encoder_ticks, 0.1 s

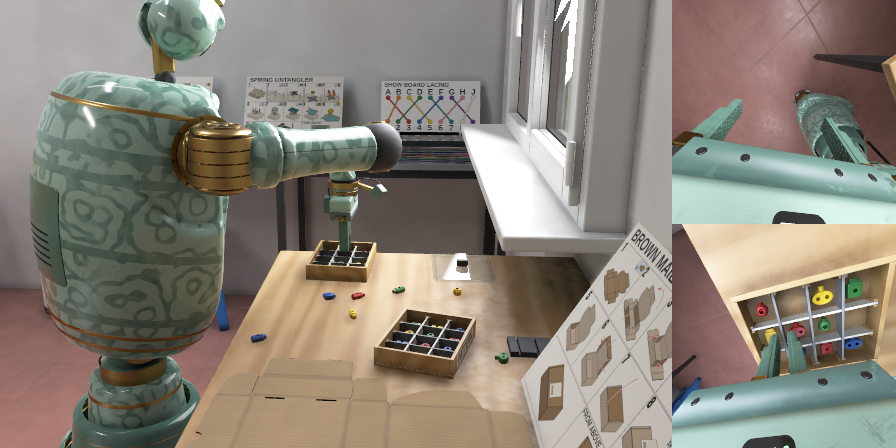R joints 100 4 -104 77 -117 90 92, 519 28 42, 1 0 -100, -70 -71 -1, 12. L joints 107 93 -94 133 125 -110 72, 349 393 130, 0 0 -100, -5 -100 0, 110. Torso joints 241. Base. Camera -401 -1282 574, 54 79 -29, 82 -57 -1
3184,2090,870,2923,722,3075,3089,12,3260,3106,975,3559,3473,800,2872,110,241,0,0,2048

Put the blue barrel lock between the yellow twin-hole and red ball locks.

3223,2138,881,2997,733,3099,3098,12,3240,3030,975,3592,3452,822,2836,70,241,0,0,2048
